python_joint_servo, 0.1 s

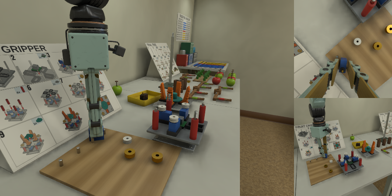R joints 20 60 78 0 42 142, 911 -315 52, 0 0 -100, -31 95 0, 30. Torso joints 158. Base. Camera 758 120 278, 3 -95 -31, -100 -3 2
arm.servo_j([0.343, 1.052, 1.355, -0.001, 0.732, 2.487])
arm.gripper.move(0.030)
torso.move(0.158)
base.move(0.000, 0.000, 0.000)

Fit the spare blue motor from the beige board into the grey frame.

arm.servo_j([0.343, 1.052, 1.354, -0.001, 0.733, 2.487])
arm.gripper.move(0.000)
